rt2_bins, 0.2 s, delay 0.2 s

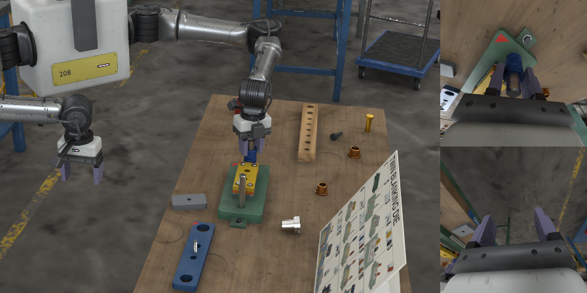R 494 -192 136, -1 0 -100, -68 -73 0, 72. L 539 294 95, 0 0 -100, 21 98 0, 35. Base. Camera 1833 -696 1003, -72 49 -49, 55 83 3

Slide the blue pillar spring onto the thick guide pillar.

0 128 128 128 128 128 128 60 128 128 127 128 128 128 255 128 128 128
